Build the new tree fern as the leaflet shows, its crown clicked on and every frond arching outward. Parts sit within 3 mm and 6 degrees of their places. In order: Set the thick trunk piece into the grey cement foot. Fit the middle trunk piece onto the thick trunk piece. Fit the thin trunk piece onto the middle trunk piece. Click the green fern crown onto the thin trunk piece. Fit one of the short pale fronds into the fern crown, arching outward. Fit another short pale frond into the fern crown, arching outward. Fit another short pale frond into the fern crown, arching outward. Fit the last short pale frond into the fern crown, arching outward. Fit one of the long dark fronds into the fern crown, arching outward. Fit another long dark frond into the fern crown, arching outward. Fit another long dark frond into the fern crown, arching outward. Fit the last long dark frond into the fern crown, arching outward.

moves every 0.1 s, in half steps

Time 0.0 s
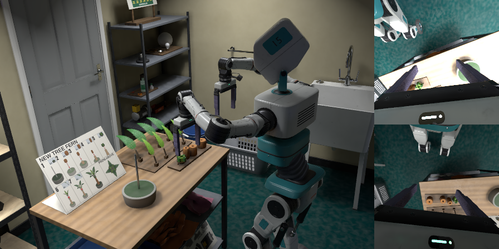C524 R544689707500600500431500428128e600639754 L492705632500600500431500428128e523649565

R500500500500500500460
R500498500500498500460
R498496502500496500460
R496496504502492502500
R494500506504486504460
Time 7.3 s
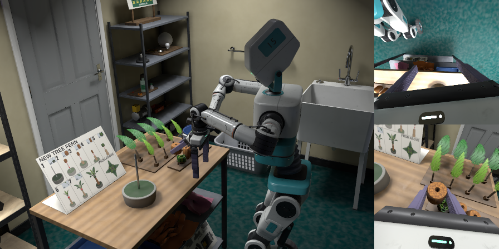C524 R469737690427564524531500595056e545658734 L508705583500600500469500405128e565649535

B512501580
B511501580
B511501579
L502500498 B511501577
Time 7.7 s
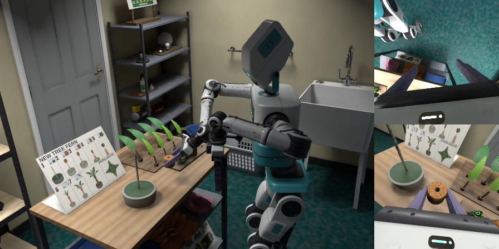C524 R461737654424564506507500600056e524658716 L525705560500600500493500400128e592649528

B511501575
L500500500 B510500571
B509500566
B509501560
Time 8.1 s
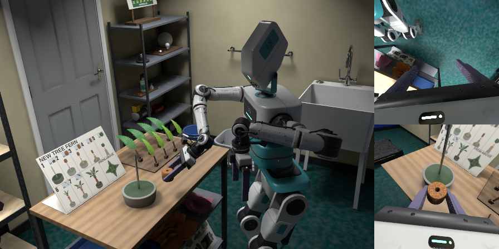C524 R462737622424564489485500599056e510658696 L545705544500600500515500401128e617649527

B508501554
B507500548
R500500502 L500500502 B506500540
R498498504498500500500 B505500532
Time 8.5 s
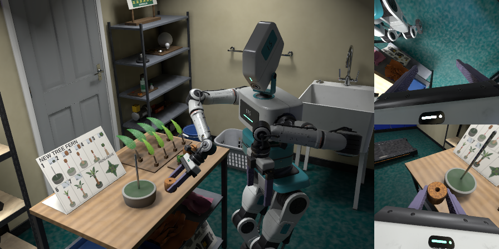C524 R466737600427564477470500595056e503658680 L560705536500600500530500405128e634649530

R498500502 B503500524
L498500500 B502500515
R500500502 B501500506
hold
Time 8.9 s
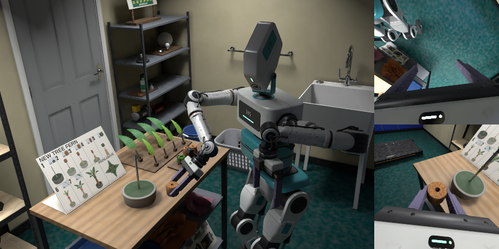C524 R468737593428564473466500594056e501658675 L565705533500600500535500406128e639649531

hold
hold
hold
hold
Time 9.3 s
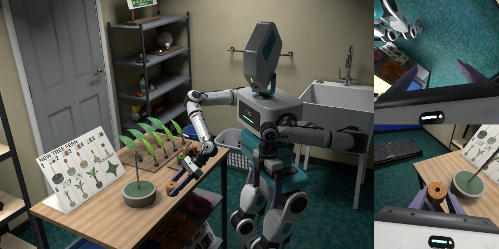C524 R468737594428564473466500594056e501658676 L565705533500600500535500406128e639649531

R495486508
R485468519500502500500
R467448543500508500500
R453432564500512500500
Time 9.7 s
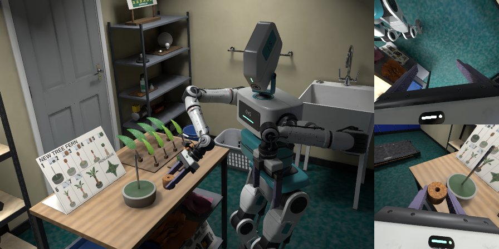C524 R463729600427564476469500595056e499654681 L565705533500600500535500406128e639649531

R442426577500512500500
R438428581500514500500
R438432583500514500500e496458573
R438434585502514500500e502458572
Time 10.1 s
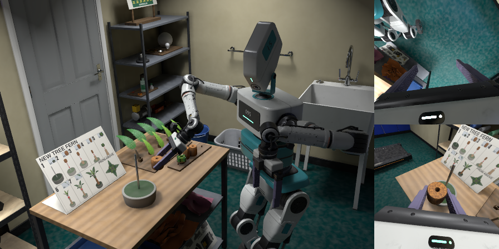C524 R449713618425564483478501598056e496644698 L565705533500600500535500406128e639649531

R437434587502514500500e503466570
R435436587500516500500e505474568
R435438587500516500500e507480566
R435442587500514500500e509484562
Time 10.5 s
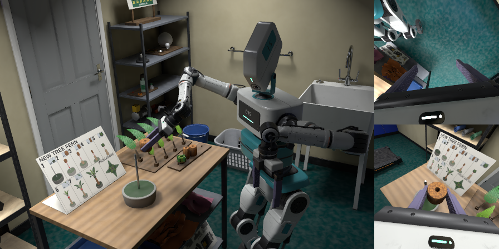C524 R435699637424565491489501599056e497638714 L565705533500600500535500406128e639649531

R437448587500514500500e510488555
R440456583500514500500e510492545
R458476555502510502500
R478494528
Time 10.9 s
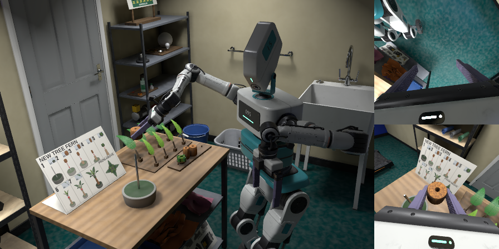C524 R424692652424564498497500600056e499636724 L565705533500600500535500406128e639649531

R493502509
R498504502
hold
hold
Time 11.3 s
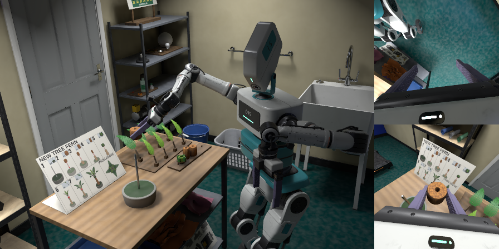C524 R423692653423564498498500600056e499637724 L565705533500600500535500406128e639649531

hold
R501502462
R502504422
R503506404500502500500
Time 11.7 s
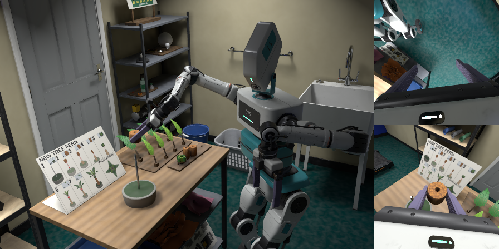C524 R424693642424564499498500600056e498637716 L565705533500600500535500406128e639649531

R501508404
R502512416e502512420
R503514430e505512433
R500514452e505512456
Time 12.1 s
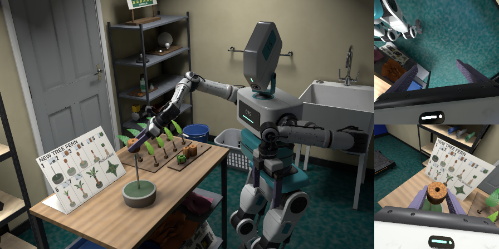C524 R424696625424565499499500600056e498640697 L565705533500600500535500406128e639649531

R500512470
R501512486
R500514496
R500516500
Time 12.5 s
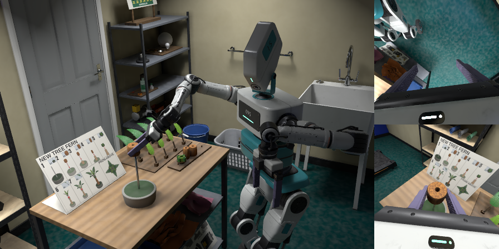C524 R424699622423564499498500600056e498642693 L565705533500600500535500406128e639649531

R500520500
R500530500
R500550500
R500588500
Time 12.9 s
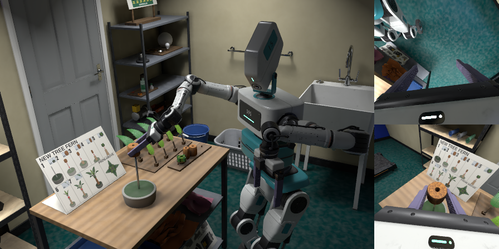C524 R424699622421561499499501600056e498643693 L566705534500600500535500406128e639649531

R500628500
R500664500e485566487
R497608492e493550485
R502594496e495548484
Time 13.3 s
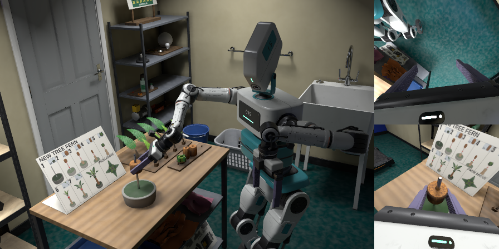C524 R425725622422563499499500600056e495654691 L565705534500600500535500406128e639649531

R498602496
R494608496
R494598496
R494570496
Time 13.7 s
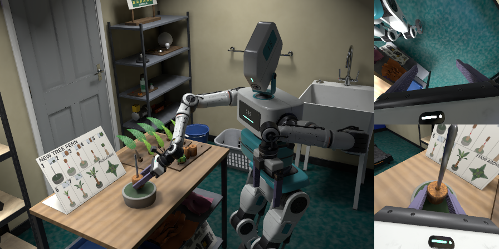C524 R425745622422563499499500600056e495666687 L565705533500600500535500406128e639649531

R494544496
R494522496
R494512496
hold
hold
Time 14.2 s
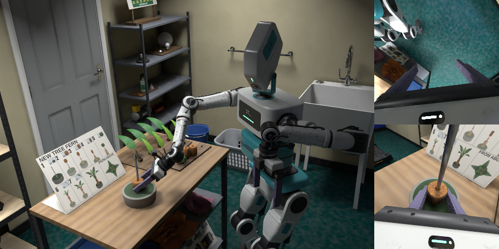C524 R425748622422563499499500600056e495670686 L565705534500600500535500406128e639649531

R494474496
R494438496e499452514
R494400496
R494388496
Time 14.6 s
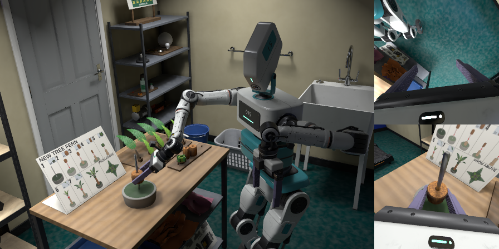C524 R425734622423564499499500600056e495662688 L565705533500600500535500406128e639649531

R494386496
R494386496
R494384498e511440515
R494388498e513444513
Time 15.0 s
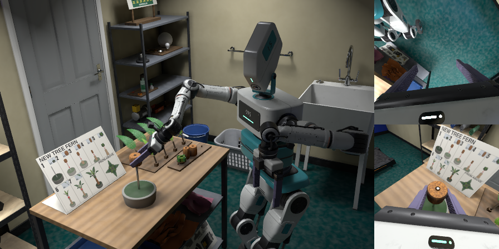C524 R425710622423564499498500600056e496649692 L565705533500600500535500406128e639649531

R494404498e513456509
R494428498e510468505
R494458498
hold
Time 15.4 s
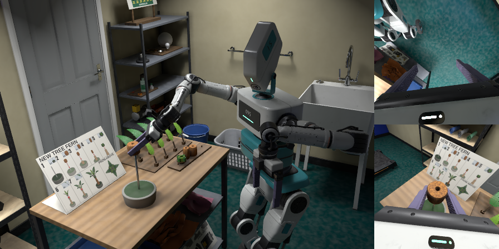C524 R424698622424564499498500600056e498642694 L565705533500600500535500406128e639649531

hold
hold
R500506500
R500512500
R500518500
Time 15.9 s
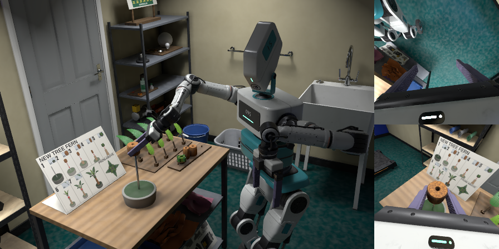C524 R424699622423564499498500600056e498643693 L565705533500600500535500406128e639649531

R500520500
R500528500
R498542500
R496574498
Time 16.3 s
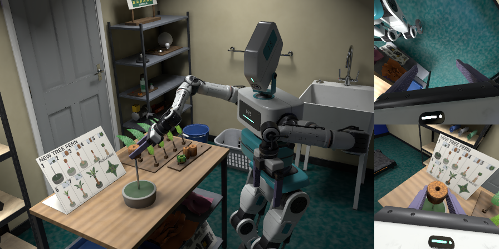C524 R425704622424564499499500600056e497645693 L565705533500600500535500406128e639649531

R494590498
R494594498e491546489
R494598498e495544484
R494598498
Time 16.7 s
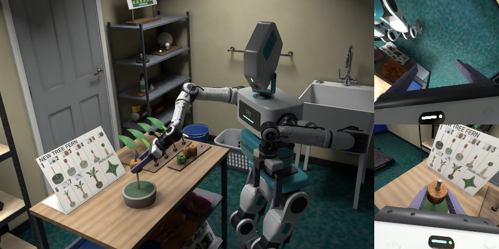C524 R425724622423564499498500600056e495654691 L565705533500600500535500406128e639649531

R494598498
R494598498
R494592498
R494568498
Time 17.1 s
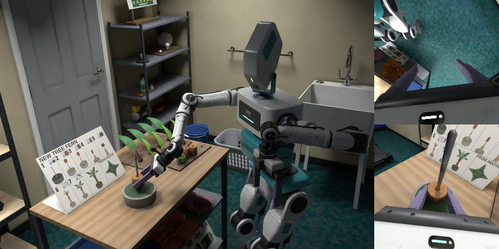C524 R425745622423564499499500600056e495667687 L565705533500600500535500406128e639649531

R494540498
R494516498
R494514498
hold
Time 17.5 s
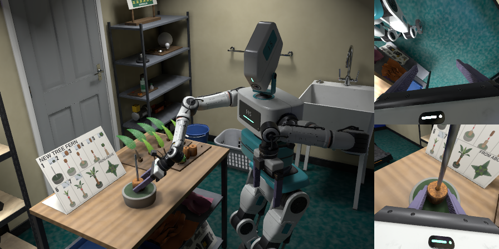C524 R425749622423563499499500600056e495670686 L565705533500600500535500406128e639649531

hold
R494480498e499480508
R494444498e497458514
R494406498e499438518
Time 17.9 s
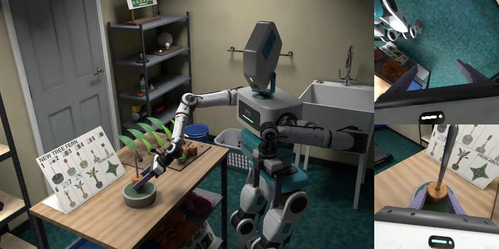C524 R425741622423564499498500600056e495666687 L565705533500600500535500406128e639649531

R492388499e502436522
R494384498e506434520
R494384498e507440517
R494384498e511442515
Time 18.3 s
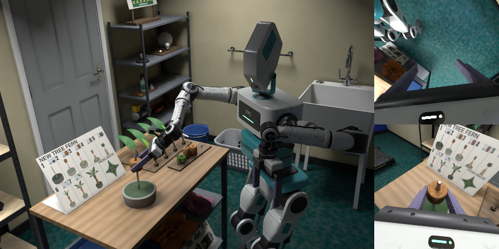C524 R425717622424565499498500600056e495652691 L565705533500600500535500406128e639649531

R492388499e513446513
R492404499e513456511
R494426498
R494458498
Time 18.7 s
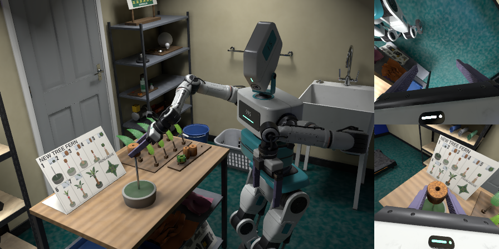C524 R424699622424564499498500600056e498643693 L565705533500600500535500406128e639649531

R496486500
hold
hold
hold
R500504500
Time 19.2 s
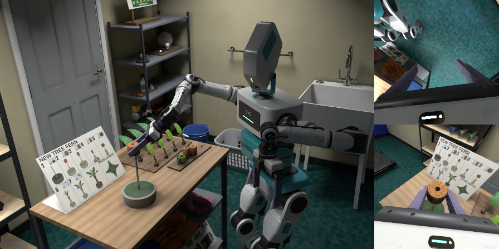C524 R424699622423564499498500600056e498642694 L565705533500600500535500406128e639649531

R500512502
R500518502
R500522500
R500530500
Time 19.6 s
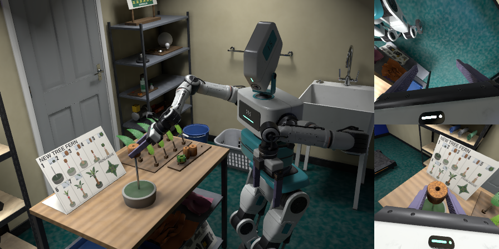C524 R425702622423564499498500600056e498643694 L565705533500600500535500406128e639649531

R496546500
R494568500
R494582500
R494594500e493540487
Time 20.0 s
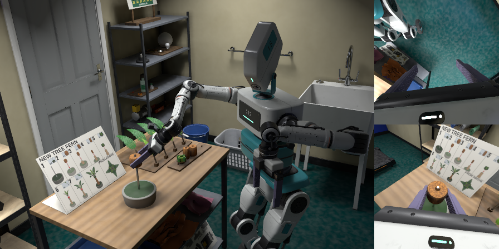C524 R425717622423564499498500600056e496650692 L565705533500600500535500406128e639649531

R494596500
R494594500
R494596500
R494594500
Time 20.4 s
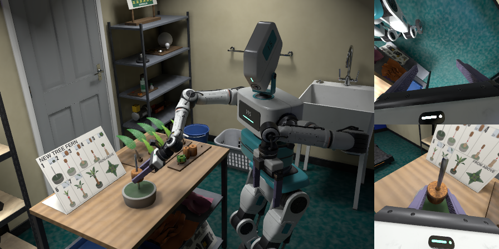C524 R425738622423564499498500600056e495661689 L565705533500600500535500406128e639649531

R494590500
R494566500
R494538500
R494516500
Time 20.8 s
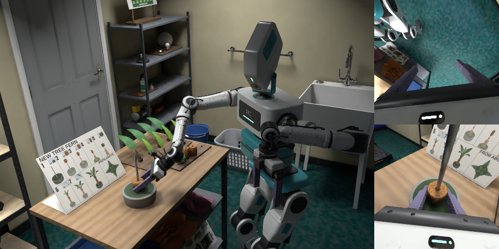C524 R425749622423564499498500600056e495670686 L565705533500600500535500406128e639649531

hold
hold
R494480500e500476504
R494444500
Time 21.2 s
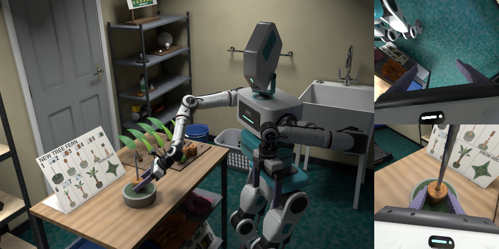C524 R425746622423564498498500600056e495668686 L565705533500600500535500406128e639650531

R494406500
R492388501
R492386501
R492386501e509434517
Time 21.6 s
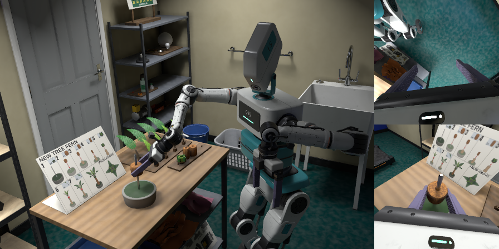C524 R425723622424565498498500600056e495656691 L565705533500600500535500406128e639650531

R492384501
R494386500
R494404500
R494428500
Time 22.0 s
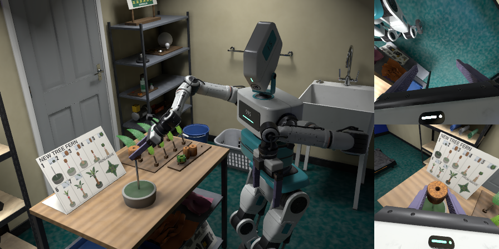C524 R425702622424565499498500600056e497644694 L565705533500600500535500406128e639649531

R494458500
hold
hold
hold
R502504500
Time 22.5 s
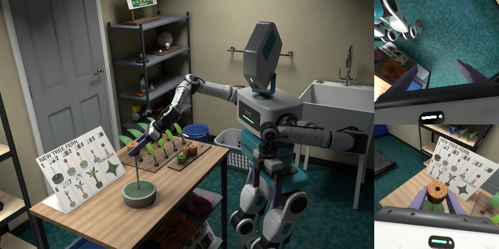C524 R424699622423564499498500600056e498643694 L565705533500600500535500406128e639649531

R502512500
R500518500
R500522500
R500528500
